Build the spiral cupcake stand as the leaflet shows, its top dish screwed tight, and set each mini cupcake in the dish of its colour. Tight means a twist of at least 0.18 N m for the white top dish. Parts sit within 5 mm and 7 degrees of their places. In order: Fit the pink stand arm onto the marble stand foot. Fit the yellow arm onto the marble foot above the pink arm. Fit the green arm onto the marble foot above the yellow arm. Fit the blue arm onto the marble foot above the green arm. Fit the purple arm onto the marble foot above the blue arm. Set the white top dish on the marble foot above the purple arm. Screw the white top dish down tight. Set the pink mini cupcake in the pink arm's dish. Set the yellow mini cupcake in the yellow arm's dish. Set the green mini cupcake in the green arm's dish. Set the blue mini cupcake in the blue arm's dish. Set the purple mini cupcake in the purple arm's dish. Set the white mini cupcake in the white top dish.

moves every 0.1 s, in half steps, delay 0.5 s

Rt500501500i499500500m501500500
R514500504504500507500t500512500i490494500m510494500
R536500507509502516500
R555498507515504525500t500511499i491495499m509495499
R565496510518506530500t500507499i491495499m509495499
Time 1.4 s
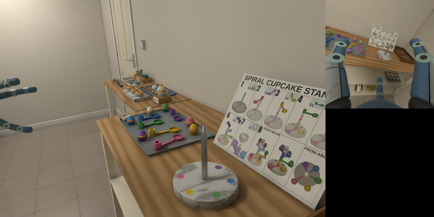C519 R399541408597507525524515404142t500418647i571541647m429541647e363498317

R565506510521508533500t500506500i490495500m510495500
R560520510525510536500t500505500i490494500m510494500
R545540508525512538500t500506500i489494500m511494500
R527556506524514540500t500507500i490494500m510494500
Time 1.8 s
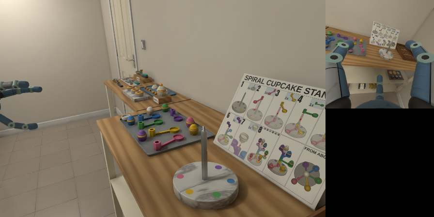C519 R406541409596516524520523405124t500430647i560535647m439535647e358498314

R516566505525518542500t500508500i490494500m510494500
R511568503522520541500t500508500i490494500m510494500
R509568503520522540500t500509500i490494500m510494500
R509566503520524540500t500509500i491495500m509495500
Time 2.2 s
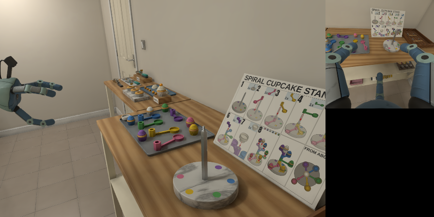C519 R419546411591537521503543410101t500438647i549528647m451528647e347496316

R509566503520528540500t500510500i496497500m504497500
R509564503517528539500t500512500i497498500m503498500
R509566503515530539500t500501500
R511564503513532538500t500506499i489494497m511494497
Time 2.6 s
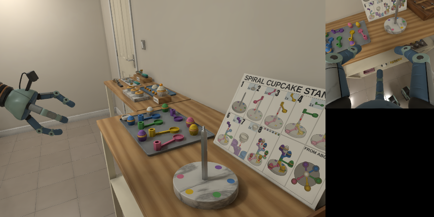C519 R422562411578560516475554420076t500448646i537522647m463522647e344494324

R511564503510534537500t500505500i499499500m501499500
R509566503508536535500t500510498i491495497m509495497
R509568503506536536500t500503500i504502501m496502501
R511568503503536535500i504502501
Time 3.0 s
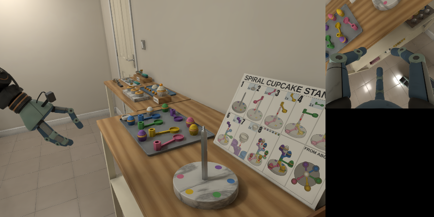C519 R424577412560579510443552436061t500459647i532518647m468518647e345492336

R511570503503538533500t500498501
R511572503500538532500m497502501
R513574502497538530500
R514574504495538529500
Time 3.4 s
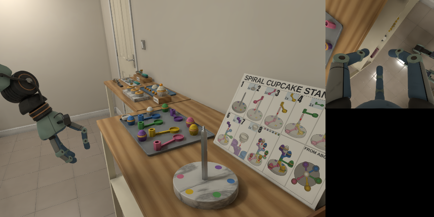C519 R426592412538592502416536458046t500466645i526515645m474515645e353493350

R512570504494534525500
R511566503492530521500
R509560501493526517500
R507552502492520515500
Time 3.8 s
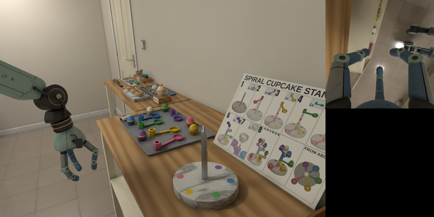C519 R428608412514599495402513485055t500464646i531517647m469518647e367499364

R504534501495512510500
R502514499
R500502500
hold
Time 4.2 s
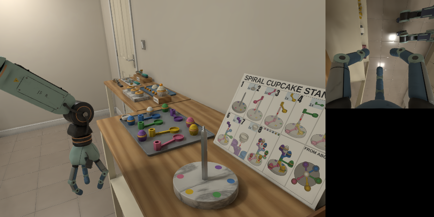C519 R430623413495599488401496509055t500464646i531517647m469518647e380508374

hold
hold
R500498500
R500492500e500492500
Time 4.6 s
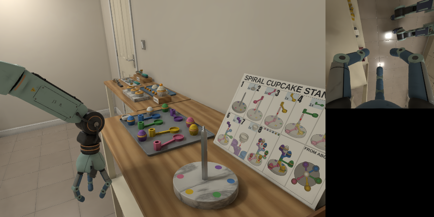C519 R430628413489598486401491515055t500464646i531517647m469518647e385511377

R500480500e500482500
R500468500e500470500
R500458500e499462498
R503450501e497456497
R503452501e497458497
R500456500e497460499
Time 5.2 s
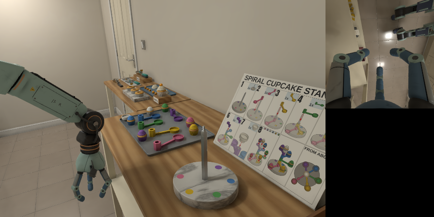C519 R430626413489598486401491514055t500464646i531517647m469518647e384509377

R500460500e499460498
R500462500e501460502
R501462502e503458501
R503460501e503456501
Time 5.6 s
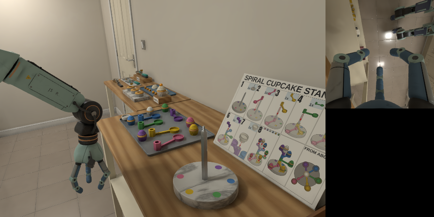C519 R430616413490599486401492514055t500464646i531517647m469518647e384500376

R503454501e500452500
R500454500500502500500e500452500
R500458500e503452501
R503460501500500500500e506452504
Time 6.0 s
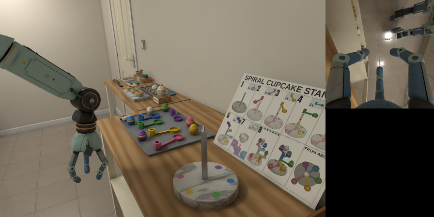C519 R430607413490599486401492514055t500464646i531517647m469518647e384491377

R503460501e506450504
R500460500e506448504
R497466499e506450506
R497476499e512454511
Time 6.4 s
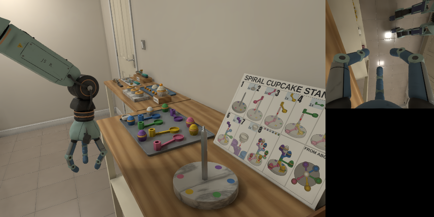C519 R431597413490599487402492515055t500464646i531517647m469518647e384481377

R497490499e509472509
R497502499
R494504496
hold
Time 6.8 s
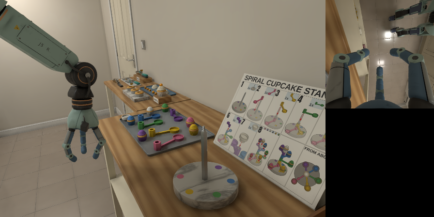C519 R431588413490599487401492515055t500464646i531517647m469518647e385470378

hold
hold
B502501499
B509504496
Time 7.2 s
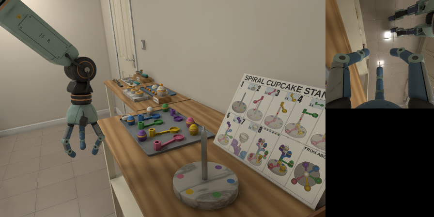C519 R430588413489598486402491515056t500464646i531518647m469518647e387466379

B520510492
B531515488
B541519484
B549523481
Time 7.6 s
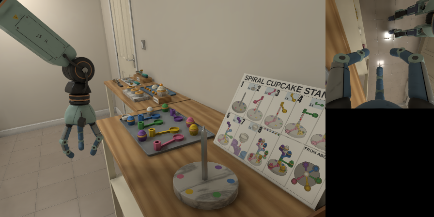C519 R430587413490599487401492515056t500464646i531518647m469518647e387466379

B554525478
B556526477
B557527477
B556526478
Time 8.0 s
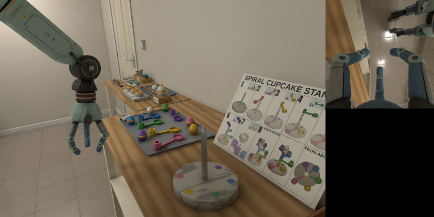C519 R437586420489599487402492518056t500464646i531518647m469518647e394466390

B551524479
B545521482
B538518485
B528513489
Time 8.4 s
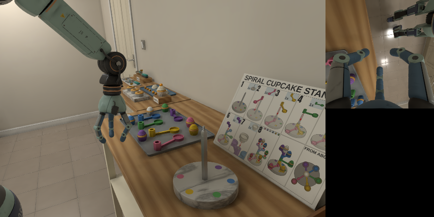C519 R455587437488599488403492524056t500464646i531518647m469518647e410466410

B518509492
hold
hold
hold
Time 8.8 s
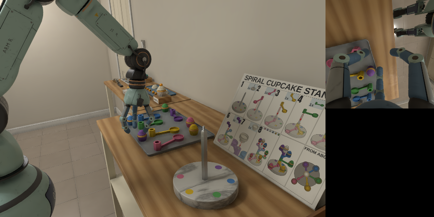C519 R472587452487599488405491530056t500464646i531518647m469518647e425466427

hold
hold
hold
hold
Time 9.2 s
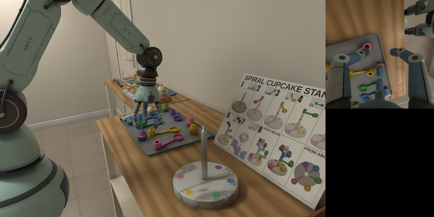C519 R478587456487598488406491532056t500464646i531518647m469518647e428466430

hold
R521514508
R543528515
R547532516
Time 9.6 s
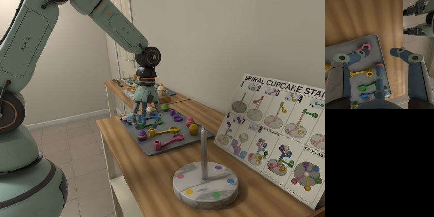C519 R477587456487599489406492532056t500464646i531518647m469518647e428466430

R538526513500502500500
R524518509
R512508504
R507502502
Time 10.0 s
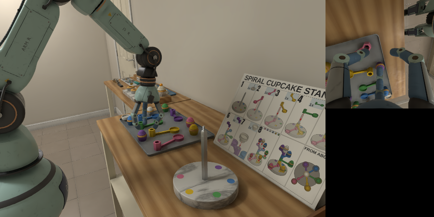C519 R480589457487599489406492532056t500464646i531518647m469518647e432470432

hold
R502502499
hold
R500500500
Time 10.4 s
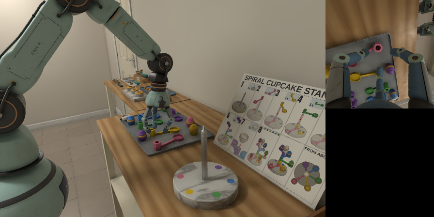C519 R487594459487598489406491533056t500464646i531518647m469518647e438474434

hold
R500502500t500504500i496498500m505497500
R496520493
R494540487t500504500i496498500
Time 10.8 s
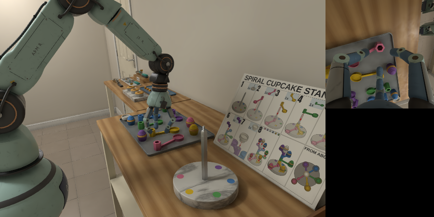C519 R488594459487598489406491533056t500464646i531518647m469518647e438475434

R495546485t500504500i496498500m505497500
R496542489t500504500i496498500m505497500
R496540493t500504500i496498500
R499530498t500504500i496498500m505497500
R500516500t500504500i496498500m505497500
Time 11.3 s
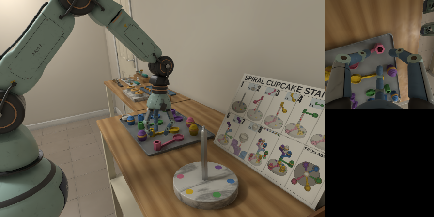C519 R487599458487598489406491533047t500468646i528516647m473515647e440476435

R500504500t500504500i496498500m505497500
Rt500504500i496498500m505497500
Rt500504500i496498500m505497500
Rt500504500i496497500m505497500
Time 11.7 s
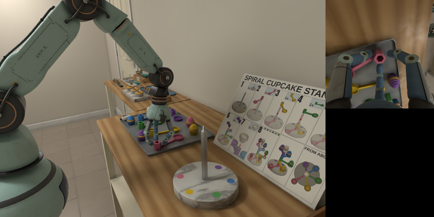C519 R486607456487598489406491533037t500473646i523513647m478512647e443480436

Rt500504501i496497500m503499500
Rt500501499i497498498m504498498
Rt500504497i493496496m508496495
Rt500507496i489494494m512493493
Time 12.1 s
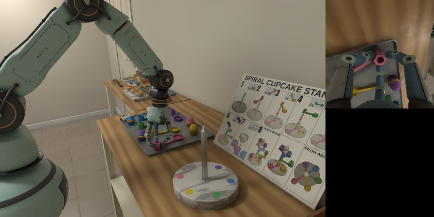C519 R486608456487599489406491533026t500478646i519511647m484509647e443480436

Rt500508497i488494495
Rt500508497i489495495
hold
R502496499500502500500
R503468495500508500500
R505440490500518500500
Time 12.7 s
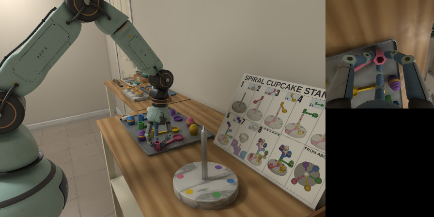C519 R487608456487599489406491533023t500479646i518510646m486508646e443480436

R510432478500540500500
R515438470500562500500
R518444466500574500500
R518450465498576501500
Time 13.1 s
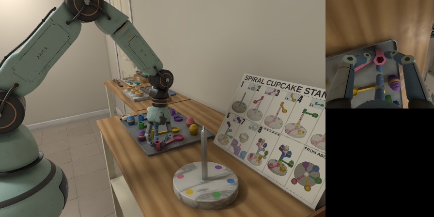C519 R487607456487598489406491534022t500479646i518510646m486508646e442478435

R518456465499574503500
R518458466501574502500
R516460467500574500500
R515460470498572501500
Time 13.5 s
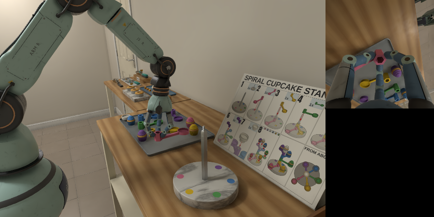C519 R489592451484599494424492565022t500479646i517510646m486508646e438472428

R513462470498572501500
R515462470500572500500
R515462470500574500500
R515464470500574500500
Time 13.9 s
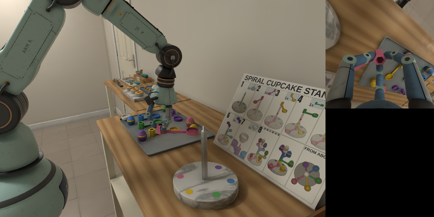C519 R493582444483598504472491596022t500479646i517510646m486508646e435468421

R515466470498572501500
R513470470499570503500
R515470468500572500500
R516472465500572500500
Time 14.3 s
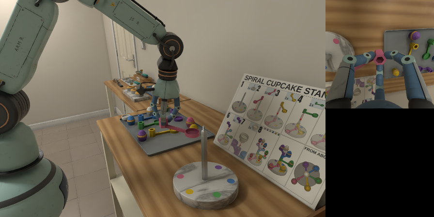C519 R497574437487598512527492596022t500479646i517510646m486508646e431464415

R516476465500570500500
R518478465500570500500
R520478464500570500500
R519480462500570500500
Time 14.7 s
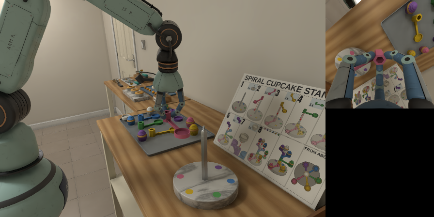C519 R500566430495598517574492567022t500479646i517510646m486508646e426461411

R519484462500570500500
R520486460500570500500
R522488459500568500500
R522490457500568500500
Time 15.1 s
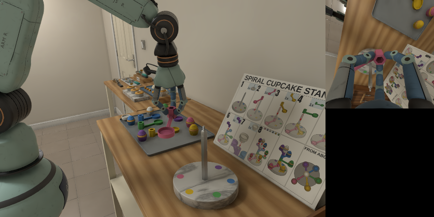C519 R504561422504598517598492520022t500479646i517510646m486508646e423459409

R523492456501568502500
R523492456500568500500
R524496452500568500500t500508497i490495496m510494495
R526496451500566500500
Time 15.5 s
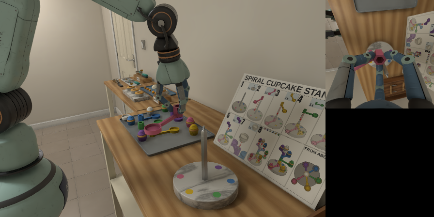C519 R509557414512598513594492467022t500479646i517510646m486508646e421459407

R527498453500560500500
R524498458500552500500
R514498472498532501500
R506498487498514501500
